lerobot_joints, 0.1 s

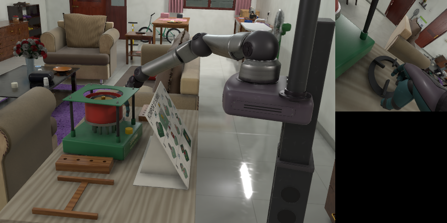R joints 45 97 50 37 -34 28 -40, 717 -288 50, 0 -1 -100, 99 13 0, 47, tips 15 4 124, 15 89 125, 6 44 74, -10 40 66, -22 39 60. Torso joints 858. Base. Camera -3 1185 666, 28 -89 -35, -95 -31 3
{"j1.pos": 44.9, "j2.pos": 97.4, "j3.pos": 49.8, "j4.pos": 36.7, "j5.pos": -33.9, "j6.pos": 28.1, "j7.pos": -40.3, "grip.pos": 49, "thumb_x.pos": 15.3, "thumb_y.pos": 4.3, "thumb_z.pos": 124.4, "index_x.pos": 15.1, "index_y.pos": 89.4, "index_z.pos": 125.3, "middle_x.pos": 6.1, "middle_y.pos": 43.6, "middle_z.pos": 74.4, "ring_x.pos": -9.9, "ring_y.pos": 40.3, "ring_z.pos": 66.1, "little_x.pos": -21.6, "little_y.pos": 39.3, "little_z.pos": 59.6, "t1.pos": 857.7, "forward.pos": 0.0, "left.pos": 0.0, "turn_left.pos": 0.0}

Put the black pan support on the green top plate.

{"j1.pos": 44.3, "j2.pos": 98.9, "j3.pos": 50.2, "j4.pos": 35.3, "j5.pos": -33.8, "j6.pos": 27.8, "j7.pos": -41.2, "grip.pos": 41, "thumb_x.pos": 15.3, "thumb_y.pos": 9.3, "thumb_z.pos": 124.4, "index_x.pos": 15.1, "index_y.pos": 83.4, "index_z.pos": 125.3, "middle_x.pos": 6.1, "middle_y.pos": 43.6, "middle_z.pos": 74.7, "ring_x.pos": -9.7, "ring_y.pos": 40.4, "ring_z.pos": 66.3, "little_x.pos": -21.4, "little_y.pos": 39.3, "little_z.pos": 59.5, "t1.pos": 857.6, "forward.pos": 0.0, "left.pos": 0.0, "turn_left.pos": 0.0}
